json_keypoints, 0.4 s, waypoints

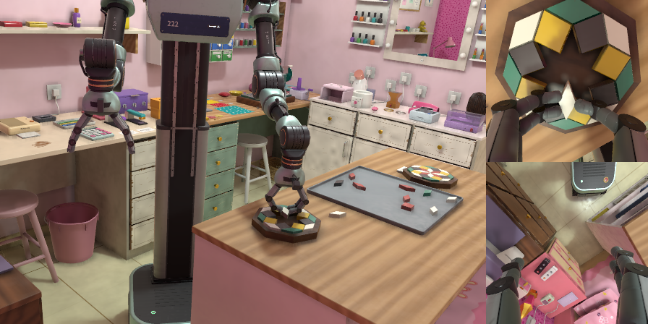R 552 -283 242, 0 0 -100, 0 100 0, 126, tips 0 -75 146, 12 74 147, -12 74 147. L 529 242 32, 0 0 -100, -13 -99 0, 16, tips 0 19 130, 12 -15 131, -12 -14 131. Base. Camera 1734 -225 629, -91 24 -33, 23 97 8
{"right": {"points": [552.4, -283.1, 361.7, 552.3, -356.2, 241.7, 552.1, -210.1, 241.6], "thumb": [0.0, -74.9, 145.6], "index": [11.5, 73.7, 146.7], "middle": [-11.5, 73.7, 146.7]}, "left": {"points": [529.6, 241.9, 152.0, 526.9, 224.2, 31.9, 531.7, 259.9, 32.0], "thumb": [0.0, 18.6, 129.9], "index": [11.5, -14.6, 131.1], "middle": [-11.5, -14.3, 131.1]}, "base": [0.0, 0.0, 0.000]}

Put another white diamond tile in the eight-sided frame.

{"right": {"points": [552.6, -282.9, 361.6, 552.3, -356.0, 241.6, 552.2, -209.9, 241.5], "index": [11.5, 73.6, 146.7], "middle": [-11.5, 73.6, 146.8]}, "left": {"points": [529.9, 241.7, 151.8, 527.0, 223.2, 31.8, 532.1, 260.7, 31.9], "thumb": [0.0, 20.2, 130.0], "index": [11.5, -16.1, 131.1], "middle": [-11.5, -15.8, 131.1]}}
